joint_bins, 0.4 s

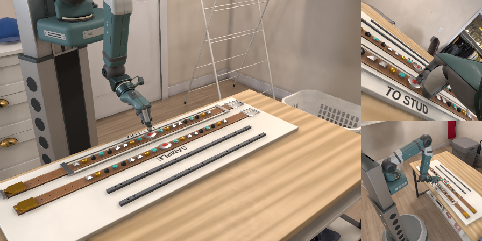R joints 19 64 132 -72 6, 482 -124 772, 34 -5 -94, 86 -38 33, 0, tips 21 44 80, 17 48 124, 6 43 74. Torso joints 682. Base. Camera 1165 -978 1382, -48 74 -47, 84 55 0

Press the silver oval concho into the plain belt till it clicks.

128 140 119 126 128 0 128 128 128 128 128 128 128 128 128 128 128 128 128
